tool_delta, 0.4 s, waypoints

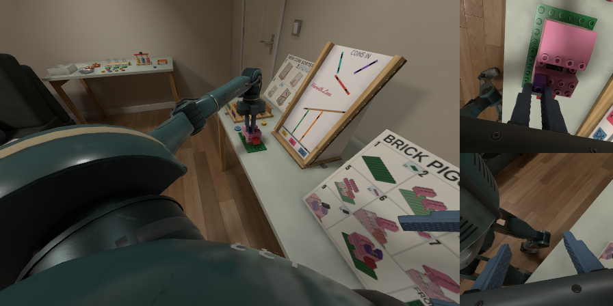R 214 195 41, -67 69 27, 37 0 93, 73. L 91 389 579, 4 99 -16, 97 0 24, 14. Base. Head 45 43. Camera 483, 0 68 73, 100 0 0

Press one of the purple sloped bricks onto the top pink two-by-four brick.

R500500500500501499500 L503499509500500499486 B500500500
